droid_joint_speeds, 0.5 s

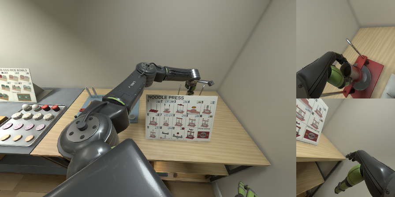R joints 26 47 -90 129 -47 -86 96, 368 -134 71, 58 0 -81, 81 -2 58, 96, tips 15 -12 123, 21 106 124, 4 106 125, -13 107 122, -28 104 102. L joints 90 35 -105 59 66 -53 58, 688 321 165, 0 1 -100, -93 -37 0, 44, tips 15 -18 124, 24 -77 126, 6 -76 125, -10 -40 59, -21 -39 54. Torso joints 452. Base. Head 51 43. Camera 76 66 646, 46 57 -68, 78 -63 0

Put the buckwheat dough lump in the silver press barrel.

[0.00, 0.00, 0.00, 0.00, 0.00, 0.00, 0.00, 0.00, 0.000, 0.000, 0.000, 0.000, 0.000, 0.000, 0.000, 0.000, 0.000, 0.000, 0.000, 0.000, 0.000, 0.000, 0.000, 0.02, 0.00, -0.06, -0.02, 0.05, 0.04, -0.01, 0.69, 0.000, -0.003, 0.000, 0.000, 0.000, 0.000, 0.000, 0.000, 0.000, -0.002, -0.003, -0.004, -0.001, -0.003, -0.004, 0.001, 0.000, 0.000, 0.000, 0.00, 0.00]
